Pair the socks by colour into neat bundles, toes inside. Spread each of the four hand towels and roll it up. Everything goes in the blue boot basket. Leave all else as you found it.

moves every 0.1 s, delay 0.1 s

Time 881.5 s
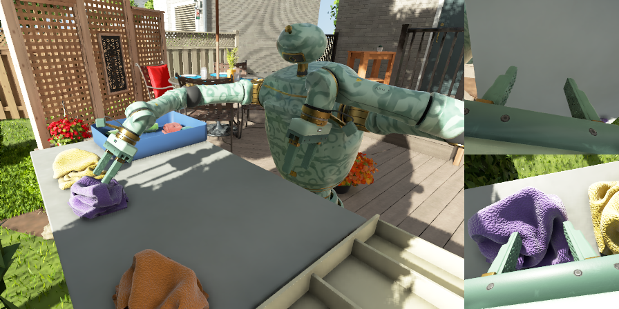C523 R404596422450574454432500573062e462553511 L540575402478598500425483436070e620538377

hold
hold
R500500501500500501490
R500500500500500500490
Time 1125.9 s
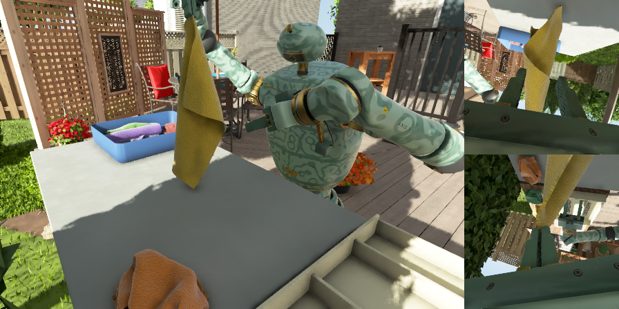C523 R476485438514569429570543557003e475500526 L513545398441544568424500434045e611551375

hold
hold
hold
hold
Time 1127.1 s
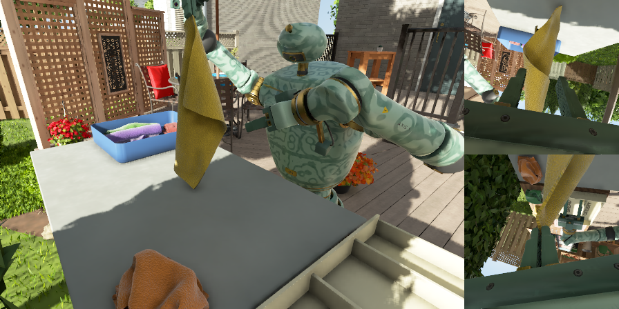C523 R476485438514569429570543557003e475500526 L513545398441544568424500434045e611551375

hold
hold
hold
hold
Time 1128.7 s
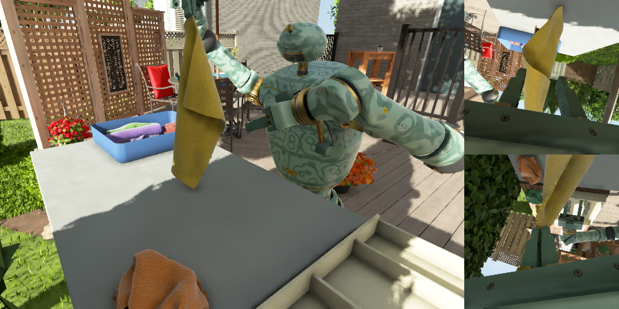C523 R476485438514569429570543557003e475500526 L513545398441544568424500434045e611551375

hold
hold
hold
hold
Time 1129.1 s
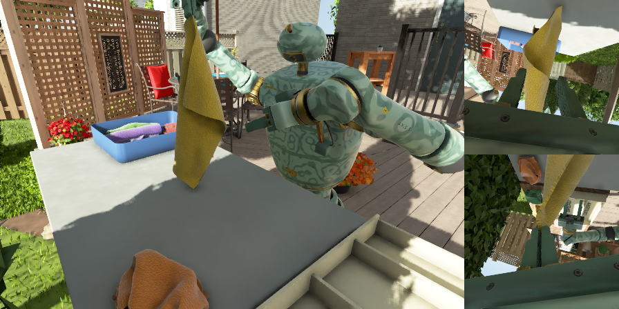C523 R476485438514569429570543557003e475500526 L513545398441544568424500434045e611551375

hold
hold
hold
hold
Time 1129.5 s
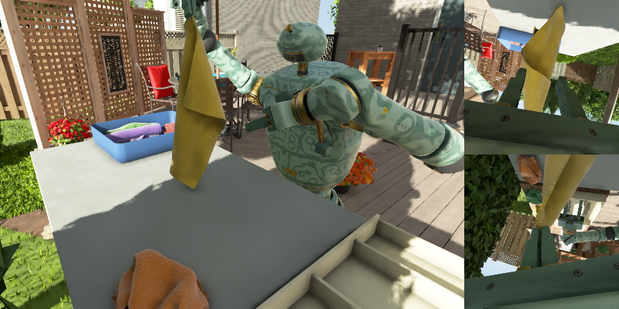C523 R476485438514569429570543557003e475500526 L513545398441544568424500434045e611551375

hold
hold
hold
hold
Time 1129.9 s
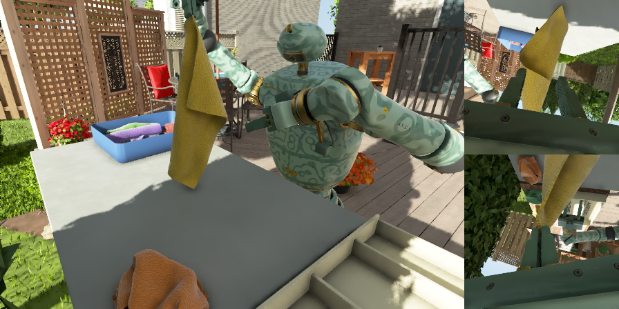C523 R476485438514569429570543557003e475500526 L513545398441544568424500434045e611551375

hold
hold
hold
hold
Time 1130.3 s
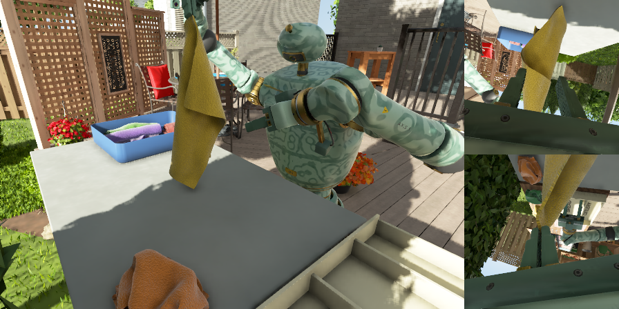C523 R476485438514569429570543557003e475500526 L513545398441544568424500434045e611551375

hold
hold
hold
hold
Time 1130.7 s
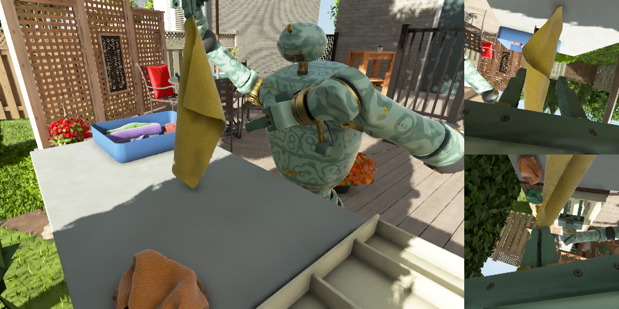C523 R476485438514569429570543557003e475500526 L513545398441544568424500434045e611551375

hold
hold
hold
hold
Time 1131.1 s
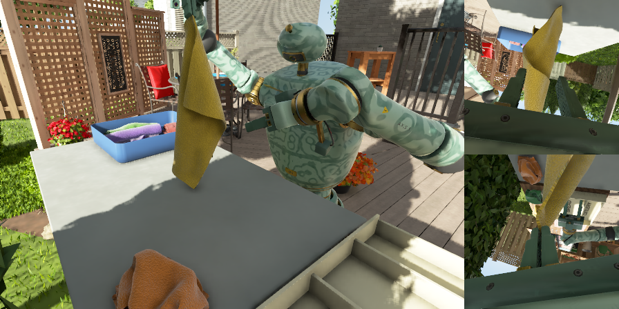C523 R476485438514569429570543557003e475500526 L513545398441544568424500434045e611551375

R501498500501498505500 L500499502499501500500
R501498500502496509500 L499499503499502500500e492502499
R502498501503495510500 L499499503499502499500e491503499
R502498501503495510500 L499499503499502499497e494503500
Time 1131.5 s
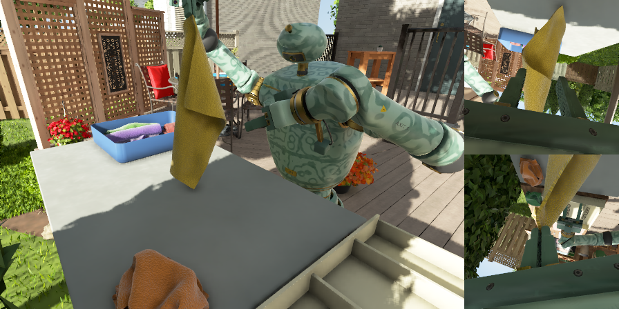C523 R476485438511572431564548560003e478498525 L513545398443545569423499436045e609551374

R503497501503495511500 L499498504499502500497
R503497501503495511500 L499499504499502500500
R502498500503495510500 L498500503500502499500
R501499500503495510500 L498499503500502499500e492502500
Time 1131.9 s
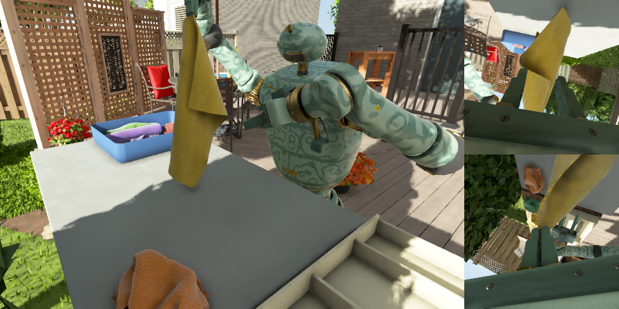C523 R477484438505576435551554567003e483494523 L512545400445546570421499438042e607551374

R502498501502495510500 L499499503499502499500e493503500
R502497501502495511500 L500499504499502499500e493502500
R501497500503495511500 L499498504499502500500e494502500
R502497500503494510500 L499499503499502500497e494501500
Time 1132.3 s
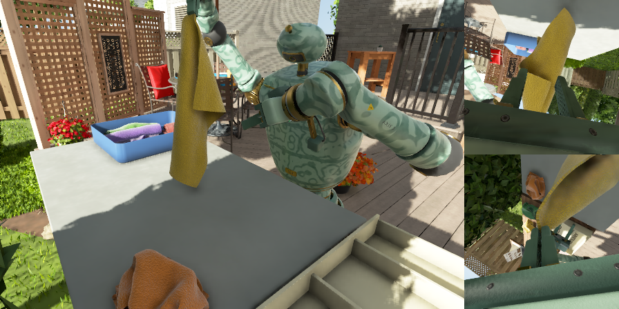C523 R477484438497579439536558573003e487492522 L511544401448547571419500441042e604552374

R503498500503494510500 L499499503499502499497e492500500
R501497501503495510500 L499498503499502499500e493501501
R502497502504493511500 L498499504499502500500
R503499501505490511500 L497500505499502500500
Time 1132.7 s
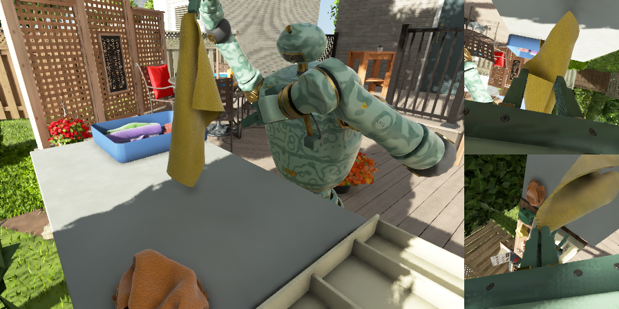C523 R477483438490581442521559578003e491490520 L510544402451549572418500443039e600553375

R503500501505488510500 L497500505499502499500
R503499501505488510500 L497499505499502499500
R503498502505489510500 L497498505
R503498501506489510500 L498498505499502500500
